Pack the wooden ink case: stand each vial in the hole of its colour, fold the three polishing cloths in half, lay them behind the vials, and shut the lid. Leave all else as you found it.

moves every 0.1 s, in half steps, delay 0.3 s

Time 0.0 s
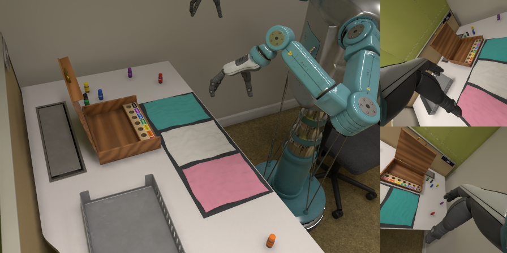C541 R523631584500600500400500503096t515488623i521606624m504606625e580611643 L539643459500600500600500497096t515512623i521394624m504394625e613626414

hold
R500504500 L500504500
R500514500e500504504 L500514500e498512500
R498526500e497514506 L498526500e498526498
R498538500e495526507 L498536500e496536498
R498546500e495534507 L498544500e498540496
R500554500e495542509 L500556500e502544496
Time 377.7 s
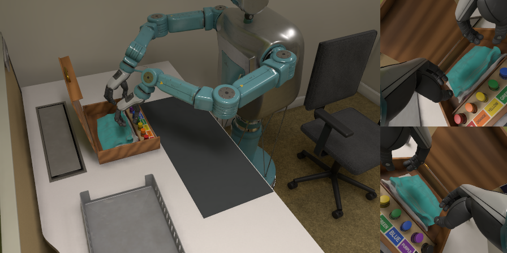C541 R433708531500600502417501444026t515526624i521568625m504567625e469659616 L449708496503600498596498528026t515474624i521433625m504433625e538663472

hold
hold
hold
R499498510 L495486503499500504500
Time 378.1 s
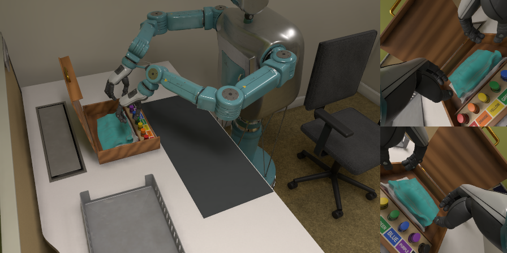C541 R433704532496600499417496444026t515526624i521568625m504567625e468658619 L450704496498600497596503528026t515474624i521433625m504433625e540662470

R497496524499500502500 L492468506498500508500
R493492536 L487452508497500510500
R493490544497500501500 L485442508496498511500e492470504
R492488552497500503500 L481430509498498514500e492466504
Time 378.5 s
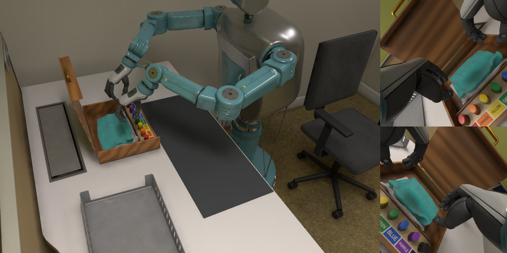C541 R433704534496600499417497444026t515526624i521568625m504567625e468658620 L450702496496600497596505528026t515474624i521433625m504433625e540662470

R489488562497500503500 L477418512497498518500e491466508
R490488566497502503500 L475414513496498520500e490466512
R493488569497502503500 L473410512496498520500
R495490570497502503500 L471412514497498518500
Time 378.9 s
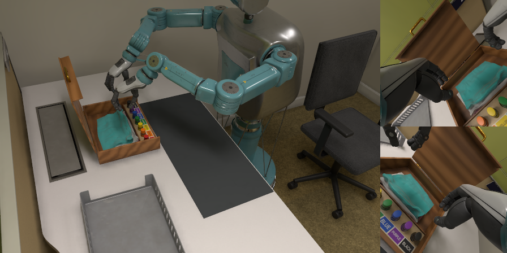C541 R431702543494600497417493444026t515526624i521568625m504567625e467658629 L446689498487599495595514529026t515474624i521433625m504433625e538656471

R497492570497502503500 L466414515495498517500
R499492569497502503500 L462418515495498517500
R504492568497502503500 L457422516495498517500
R506494563499502504500 L458428514495498515500
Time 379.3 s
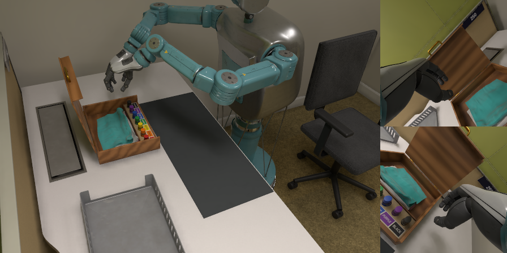C541 R430699558491599495417490446026t515526624i521568625m504567625e469657644 L439670501473596491591528529026t515474624i521433625m504433625e536649474

R503496558499502504500 L460434513495498515500e479464540
R503496549499502504500 L462446509496498513500
R503496545 L462458507496498513500
R503496537497502501500 L463470503496498511500
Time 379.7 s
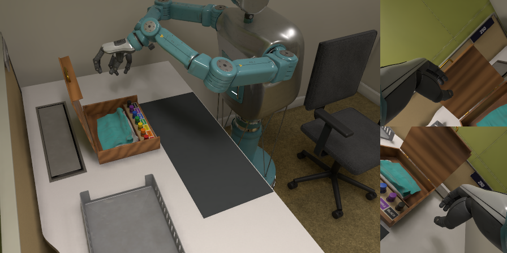C541 R430698572488599493416486447026t515526624i521568625m504567625e473657659 L430654504463592487587539530026t515474624i521433625m504433625e531642482

R501498530 L465480499495498509500
R501498523499500502500 L471488497496500507500
R501498517499500502500 L480492498498500506500
L490496499
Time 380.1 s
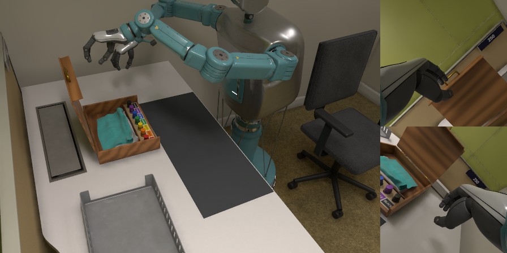C541 R431697581486599492416484449026t515526624i521568625m504567625e478657668 L422645505456588484583547530026t515474624i521433625m504433625e528637490

R499500502
hold
hold
B504500500
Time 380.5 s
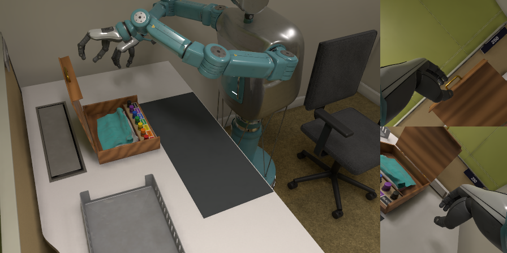C541 R431696584485598491416482449026t515526624i521568625m504567625e480656671 L418644504453587483582550529026t515474624i521433625m504433625e526637494

B517500500
R498502499 B531500500
B537500500
B532500500
B517500500
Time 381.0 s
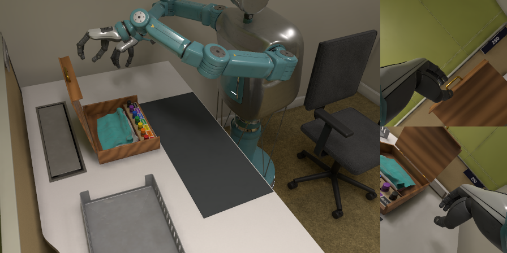C541 R429696583485598491416482449026t515526624i521568625m504567625e477656670 L416643504453586483581550529026t515474624i521433625m504433625e523637493

L505494504
hold
hold
hold
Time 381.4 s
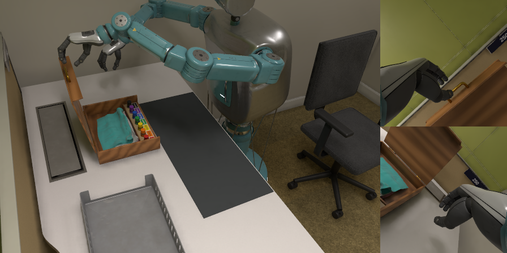C541 R416697577485599491416483449026t515526624i521568625m504567625e465656664 L403644497453587483582550529026t515474624i521433625m504433625e512637487

hold
hold
hold
hold
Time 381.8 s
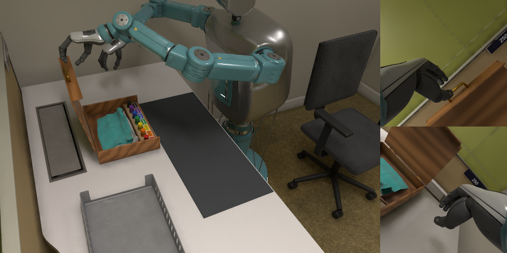C541 R417697577485598491416483449026t515526624i521568625m504567625e466656665 L404644498453587483582550529026t515474624i521433625m504433625e512637488

L498502499t500497500i500503500m500503500
L496504499t500494499i500504499m500502499
L494508498t500500501i500501500m500501500
L494510498t500498500i500502500m500501500
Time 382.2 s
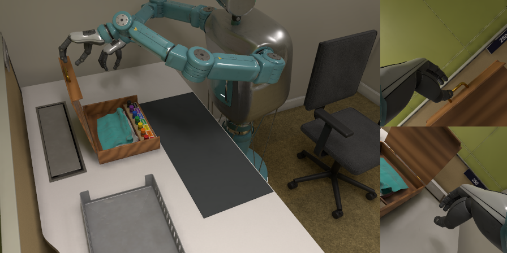C541 R417697577485598491416483449026t515526624i521568625m504567625e466656665 L404644498453587483582550529026t515474624i521433625m504433625e512637488

L495510496t501488497i500508498m500504499
L493508496t500497499i500501500m500501500
L492508498t500503501i500498501
L492508498
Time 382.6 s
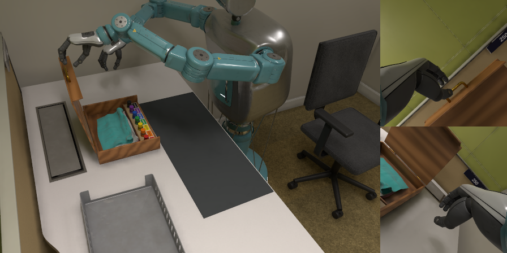C541 R417697577485598491416483449026t515526624i521568625m504567625e466656665 L403645497453587483582550529019t515470624i521436625m504435625e512638488

L492510498
L493510496i500499500
L494510498
L494508498
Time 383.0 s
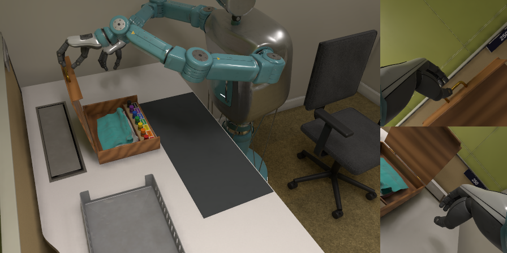C541 R417697577485598491416483449026t515526624i521568625m504567625e466656665 L402647497453587483582550529018t515470624i521436625m504436625e511638489

L495510496
L493510496
L492510498
L494510500
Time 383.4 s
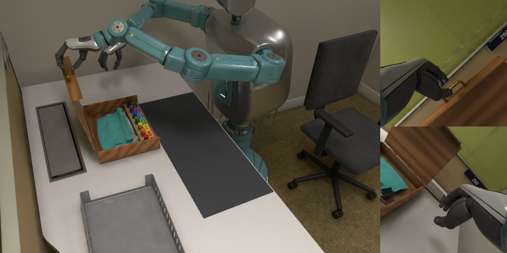C541 R417697577485598491416483449026t515526624i521568625m504567625e466656665 L400650496453587483582550529020t515470625i521436625m504436625e510640491

L496510499
L495510496e499496504
L494510498e498494506
L494508498e496498507
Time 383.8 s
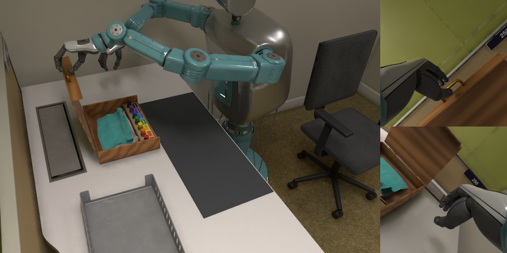C541 R417697577485598491416483449026t515526624i521568625m504567625e466656665 L399652496453587483582550529020t515470625i521436625m504436625e510641492

L494510498e499502504
hold
L498504499
hold
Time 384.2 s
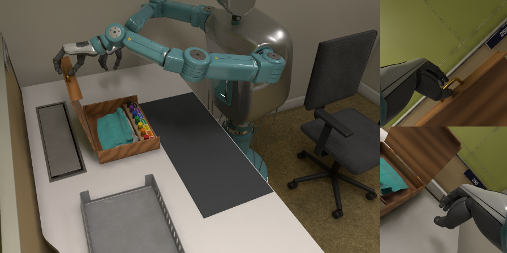C541 R417697577485598491416483449026t515526624i521568625m504567625e466656665 L398654495453587483582550529020t515470625i521436625m504436625e510640493

hold
Lt500499500i500501500
Lt500495500i500505500m500504500
hold
Lt500496500i500505500m500504500
Lt500496500i500505500m500504500
